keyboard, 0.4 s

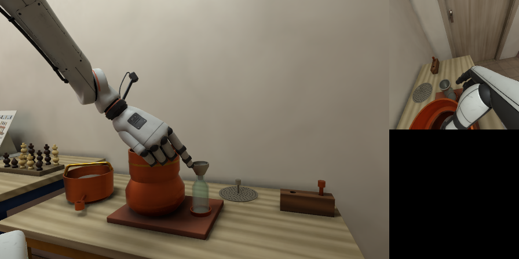R -81 157 704, 29 73 62, 76 22 -61, 100, tips 22 -16 175, 22 148 176, 9 62 106, -14 57 97, -30 55 86. Camera 371, 0 12 99, 100 2 0

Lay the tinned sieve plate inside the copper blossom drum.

> d6 r18 w4 k1 q1 x24 thumb 0 17 1 index 0 -19 2 ring 0 1 -1 little -1 1 -2
